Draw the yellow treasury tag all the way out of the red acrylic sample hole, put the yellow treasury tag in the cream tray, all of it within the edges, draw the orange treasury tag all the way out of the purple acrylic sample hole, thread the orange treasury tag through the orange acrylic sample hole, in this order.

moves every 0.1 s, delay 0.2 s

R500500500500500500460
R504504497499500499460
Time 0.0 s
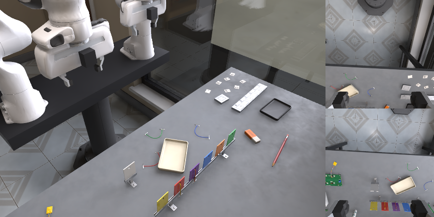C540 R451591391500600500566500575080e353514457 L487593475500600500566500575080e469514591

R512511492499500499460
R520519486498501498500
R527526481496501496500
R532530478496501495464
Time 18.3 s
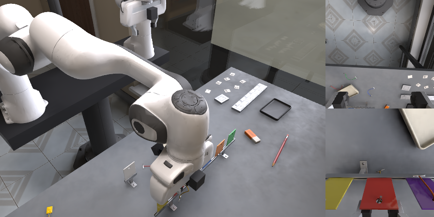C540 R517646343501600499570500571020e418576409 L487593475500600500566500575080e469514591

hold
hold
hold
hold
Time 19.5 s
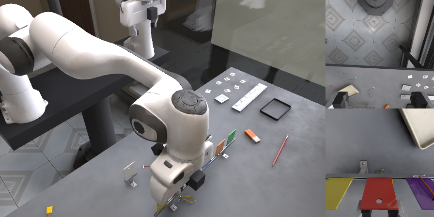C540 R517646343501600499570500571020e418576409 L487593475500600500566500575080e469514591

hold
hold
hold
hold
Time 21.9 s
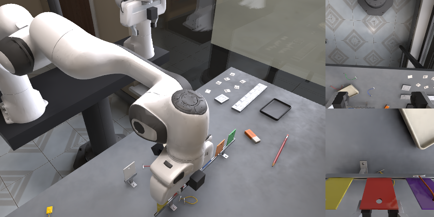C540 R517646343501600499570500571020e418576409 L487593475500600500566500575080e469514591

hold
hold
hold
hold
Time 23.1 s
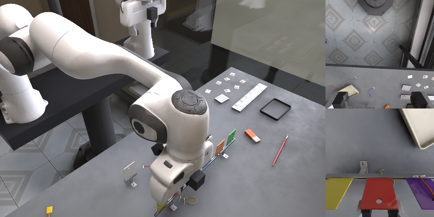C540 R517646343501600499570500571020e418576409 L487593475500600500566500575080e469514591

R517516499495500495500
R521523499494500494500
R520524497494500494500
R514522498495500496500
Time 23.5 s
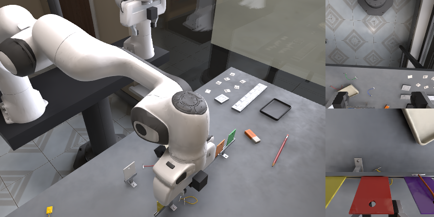C540 R521649343505600495570500571020e419578410 L486593475500600500566500575080e469514591

R508520500498500498500
R502516500
R500513499
R500508499
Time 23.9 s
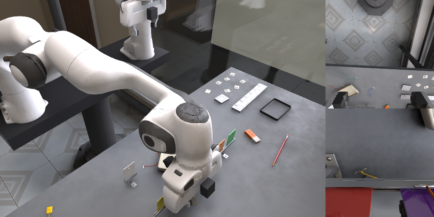C540 R527659342510599489570500571050e422588411 L487593475500600500566500575080e469514591

R500504500
R500501500
R500502500
hold
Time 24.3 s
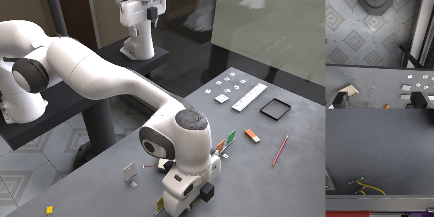C540 R527662342511599489570500571050e422591411 L487593475500600500566500575080e469514591

hold
hold
hold
hold
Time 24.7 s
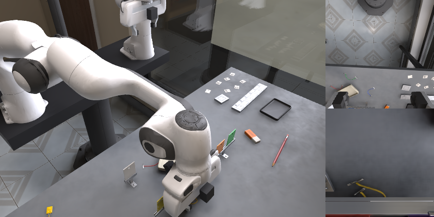C540 R527663342511599489570500571050e422592411 L487593475500600500566500575080e469514591

hold
hold
R500501501
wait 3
R500500499500500500460
R500500499500500500460
R500500500500500500460
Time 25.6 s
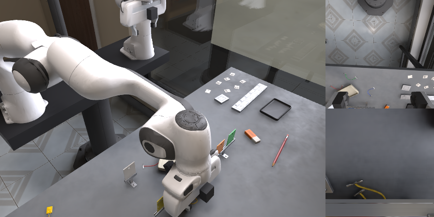C540 R527663342511599489570500571050e422591411 L487593475500600500566500575080e469514591

hold
hold
R500500500500500500468
hold
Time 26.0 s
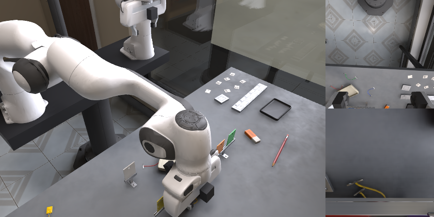C540 R527663342511599489570500571027e422592411 L487593475500600500566500575080e469514591

hold
hold
R500500500500500500497
hold
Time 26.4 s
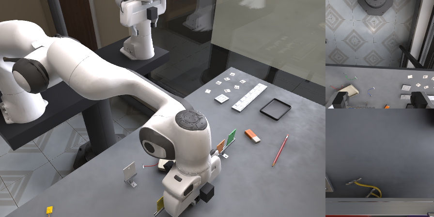C540 R527663342511599489570500571002e422592411 L487593475500600500566500575080e469514591

R500501500500500500506
hold
hold
hold
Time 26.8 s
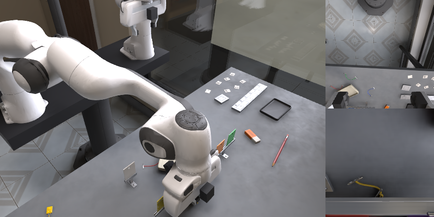C540 R527663342511599489570500571000e422592411 L487593475500600500566500575080e469514591

hold
hold
hold
R500501500500500500495
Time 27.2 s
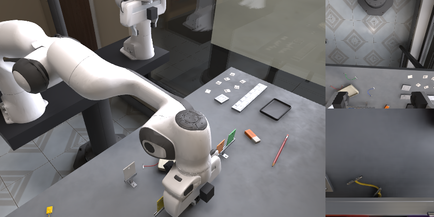C540 R527663342511599489570500571002e422592411 L487593475500600500566500575080e469514591

hold
hold
hold
hold
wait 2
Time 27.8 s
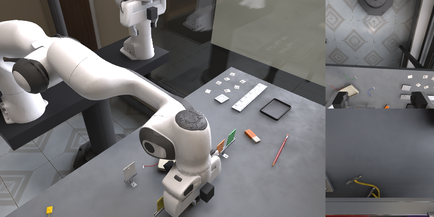C540 R527663342511599489570500571000e422592411 L487593475500600500566500575080e469514591

hold
R500492500
R500484500
R500477500
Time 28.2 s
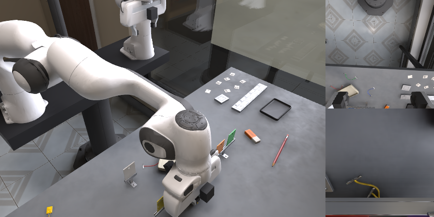C540 R527663342511599489570500571000e422592411 L487593475500600500566500575080e469514591

R500476500
R500470500500500499500
R500462501499500499500
R499452501499500499500
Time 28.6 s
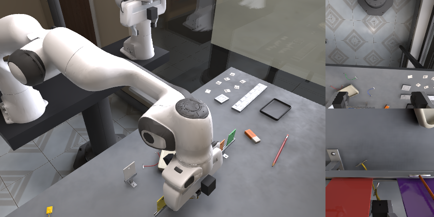C540 R527653342511599489570500571000e421585411 L487593475500600500566500575080e469514591

R499450501499500499500
R499452500
R499458501500500499500
R500469501
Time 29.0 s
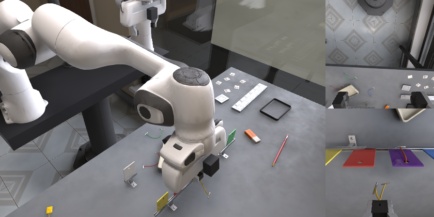C540 R527633342513598487570500571000e419573412 L486593475500600500566500575080e469514591

R499479500
R500491500
hold
R500500500
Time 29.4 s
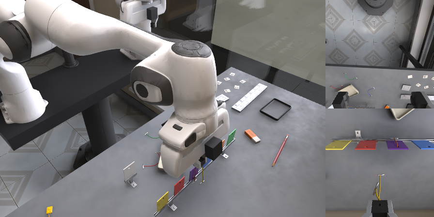C540 R527621343514598488570499571000e418568413 L487593475500600500566500575080e469514591

hold
hold
hold
hold
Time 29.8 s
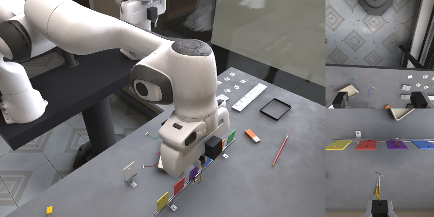C540 R527620343514598488570499571000e418568413 L486593475500600500566500575080e469514591

hold
hold
hold
hold
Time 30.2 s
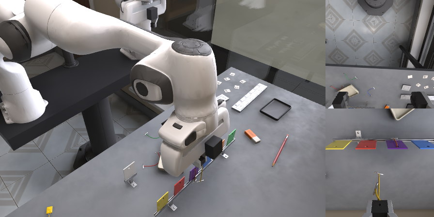C540 R527620343514598488570499571000e418568413 L487593475500600500566500575080e469514591

hold
hold
hold
hold
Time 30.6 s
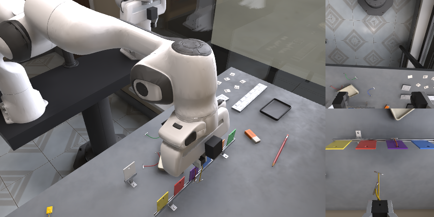C540 R527620343514598488570499571000e418568413 L487593475500600500566500575080e469514591

hold
hold
hold
hold
